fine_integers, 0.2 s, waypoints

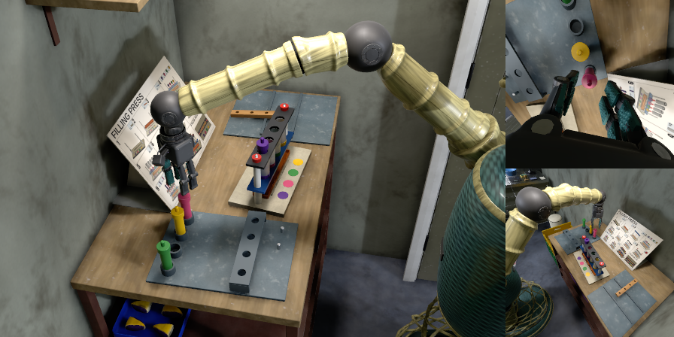R 886 12 162, -1 0 -100, 86 -50 -1, 48. Camera 405 997 1140, 21 -72 -66, -97 -25 -3
88598,1230,16164,-27216,-15645,127,4757

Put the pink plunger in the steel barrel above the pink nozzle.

88595,1225,11164,-27216,-15645,127,4758
